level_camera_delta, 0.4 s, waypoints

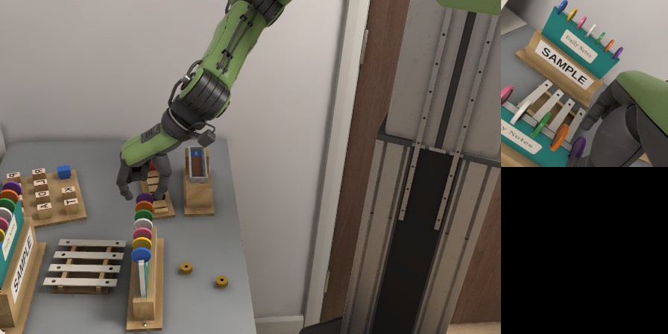R -166 635 880, -4 100 2, -99 -4 -15, 22, tips 15 21 124, 15 73 125, 6 44 69, -10 40 61. Base. Camera 787, 3 54 84, 100 -5 0

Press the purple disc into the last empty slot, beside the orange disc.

R526454504502498503513t500491500i500508500m500500505r500500504 B500500500
